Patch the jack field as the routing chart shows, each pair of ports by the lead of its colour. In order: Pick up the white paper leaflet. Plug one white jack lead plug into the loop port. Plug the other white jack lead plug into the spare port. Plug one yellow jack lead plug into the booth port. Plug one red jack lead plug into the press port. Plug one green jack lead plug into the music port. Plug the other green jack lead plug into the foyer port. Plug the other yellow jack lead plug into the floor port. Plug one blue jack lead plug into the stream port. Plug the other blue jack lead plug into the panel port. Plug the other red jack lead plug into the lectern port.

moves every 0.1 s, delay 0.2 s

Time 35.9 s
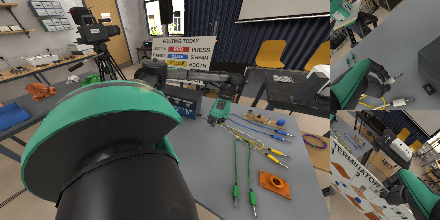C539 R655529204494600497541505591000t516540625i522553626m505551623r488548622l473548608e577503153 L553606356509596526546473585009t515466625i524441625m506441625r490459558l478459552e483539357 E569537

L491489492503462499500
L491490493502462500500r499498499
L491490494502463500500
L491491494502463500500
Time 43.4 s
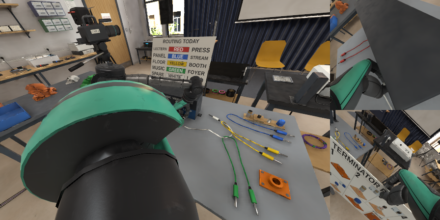C539 R655529205494600497541505591000t515540625i521553626m506551623r487548622l473548608e577503153 L520609372523597492583476450009t513466624i523442625m505441625r490457556l478458551e448538351 E569537

hold
L500500501t503489497i499505498m500505498
L499500498t501500500i500500501m500501500
L497500494500498500500t500501500i500499500m500499500
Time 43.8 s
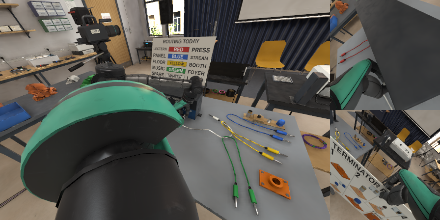C539 R655529205494600497541505591000t515540625i521553626m506551623r487548622l473548608e577503153 L520609372523597492583476450009t513466624i523442625m505441625r490457556l478458551e448538351 E569537

Rr501496498 L494500490500497500500t499501500i500498500m500498500
L492500486500495500500t499501499i500498499m500498499
L492499486500495500500t499502500i500497500m500497500
L494499489500496500500t501504500i500495500m500495500r500502504l500501503
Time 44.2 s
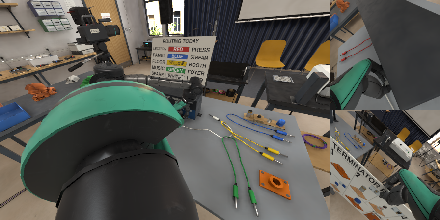C539 R655529204494600497541505591000t515540625i521553626m506551623r487548622l473548608e577503153 L518609369524597493585476453014t513469625i523440626m506440625r490457556l478458551e446537350 E569537

L496500493
Lr500502507l501502506
Lt501500500m501499500r500500504
Lr500500504l500500503
